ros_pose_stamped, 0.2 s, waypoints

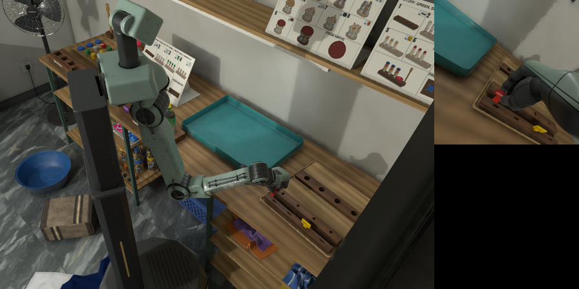R 563 -136 106, 10 3 -99, 94 33 11, 0, tips 19 47 148, 31 66 150, 8 65 150, -13 52 67. Base. Camera -116 -1086 1400, 28 68 -68, 93 -36 3
pose: {position: {x: 0.5628, y: -0.1358, z: 0.1058}, orientation: {x: 0.576, y: 0.816, z: 0.042, w: 0.033}}
gripper: {position: 0.0000}
thumb: {thumb_x: 0.0194, thumb_y: 0.0466, thumb_z: 0.1485}
index: {index_x: 0.0309, index_y: 0.0655, index_z: 0.1496}
middle: {middle_x: 0.0084, middle_y: 0.0650, middle_z: 0.1500}
ring: {ring_x: -0.0135, ring_y: 0.0521, ring_z: 0.0669}
base: {forward: 0.0000, left: 0.0000, turn_left: 0.000}

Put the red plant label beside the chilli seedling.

pose: {position: {x: 0.5536, y: -0.1081, z: 0.1108}, orientation: {x: 0.576, y: 0.816, z: 0.046, w: 0.035}}
thumb: {thumb_x: 0.0203, thumb_y: 0.0570, thumb_z: 0.1450}
index: {index_x: 0.0299, index_y: 0.0609, index_z: 0.1479}
middle: {middle_x: 0.0074, middle_y: 0.0605, middle_z: 0.1475}
base: {forward: 0.0000, left: -0.0001, turn_left: 0.000}
